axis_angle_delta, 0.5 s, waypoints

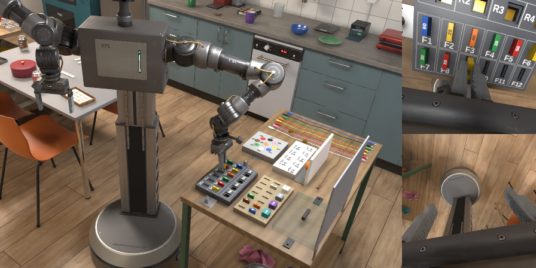R 378 -200 355, 0 0 -100, 0 -100 0, 110. L 232 465 56, 8 13 -99, 86 -50 1, 8. Base. Camera 1693 430 1169, -83 -4 -55, -9 99 6

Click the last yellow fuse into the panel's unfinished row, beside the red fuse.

right position: 0.0 0.1 0.0
left position: -0.5 -0.7 -1.3; rotation: -0.72 0.68 -0.16 0.2; gripper: 0.0
base: 0.0 0.0 0.0
